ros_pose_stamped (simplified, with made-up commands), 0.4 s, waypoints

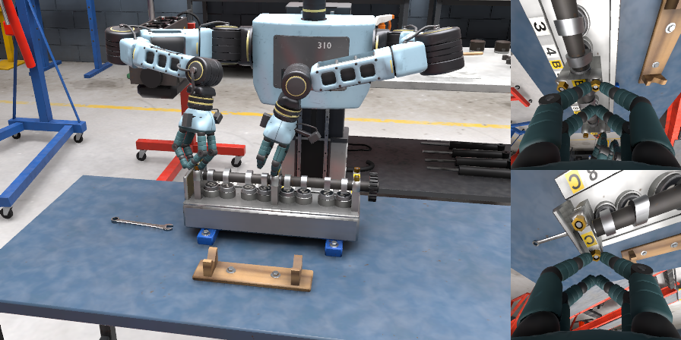R 387 -252 988, 27 -11 -96, 36 93 0, 8, tips 18 -12 130, 19 13 131, -19 6 128, -19 -7 128. L 370 -70 988, -3 -29 -96, 100 -10 0, 8, tips 19 12 130, 19 -13 131, -19 -7 128, -19 5 128. Base. Camera 1542 127 1516, -89 -17 -41, -19 98 -1
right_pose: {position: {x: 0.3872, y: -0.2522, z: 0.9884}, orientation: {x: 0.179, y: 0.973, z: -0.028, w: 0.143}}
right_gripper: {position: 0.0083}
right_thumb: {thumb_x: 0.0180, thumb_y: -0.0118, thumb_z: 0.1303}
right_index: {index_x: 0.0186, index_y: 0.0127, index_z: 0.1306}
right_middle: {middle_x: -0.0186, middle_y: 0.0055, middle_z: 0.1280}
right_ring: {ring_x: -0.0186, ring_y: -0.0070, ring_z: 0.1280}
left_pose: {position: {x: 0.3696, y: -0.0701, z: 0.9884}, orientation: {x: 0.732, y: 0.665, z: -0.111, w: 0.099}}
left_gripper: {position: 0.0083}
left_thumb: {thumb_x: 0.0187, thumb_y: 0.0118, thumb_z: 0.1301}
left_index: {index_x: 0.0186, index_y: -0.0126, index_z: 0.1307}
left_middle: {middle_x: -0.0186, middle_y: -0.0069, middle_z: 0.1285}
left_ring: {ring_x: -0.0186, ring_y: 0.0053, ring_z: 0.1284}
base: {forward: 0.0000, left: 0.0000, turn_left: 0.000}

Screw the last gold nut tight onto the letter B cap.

right_pose: {position: {x: 0.3747, y: -0.2629, z: 0.9893}, orientation: {x: 0.649, y: 0.746, z: -0.100, w: 0.110}}
right_gripper: {position: 0.0000}
right_thumb: {thumb_x: 0.0181, thumb_y: -0.0045, thumb_z: 0.1274}
right_index: {index_x: 0.0186, index_y: 0.0004, index_z: 0.1255}
right_middle: {middle_x: -0.0186, middle_y: 0.0012, middle_z: 0.1259}
right_ring: {ring_x: -0.0186, ring_y: -0.0026, ring_z: 0.1256}
left_pose: {position: {x: 0.3562, y: -0.0602, z: 0.9883}, orientation: {x: 0.968, y: 0.200, z: -0.147, w: 0.030}}
left_gripper: {position: 0.0000}
left_thumb: {thumb_x: 0.0187, thumb_y: 0.0065, thumb_z: 0.1279}
left_index: {index_x: 0.0186, index_y: -0.0006, index_z: 0.1257}
left_middle: {middle_x: -0.0186, middle_y: -0.0008, middle_z: 0.1259}
left_ring: {ring_x: -0.0186, ring_y: -0.0008, ring_z: 0.1257}
base: {forward: 0.0000, left: 0.0001, turn_left: 0.000}
